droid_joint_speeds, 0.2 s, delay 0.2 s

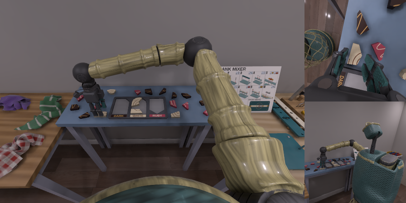R joints 102 17 79 101 -81 -80 8, 669 126 49, 0 0 -100, 96 -27 0, 49. Torso joints 573. Head -16 44. Camera 129 -23 566, 69 -20 -69, -28 -96 0

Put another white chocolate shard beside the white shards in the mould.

[-0.02, -0.01, -0.05, 0.00, -0.03, 0.05, 0.00, 0.56, 0.000, 0.00, 0.00]
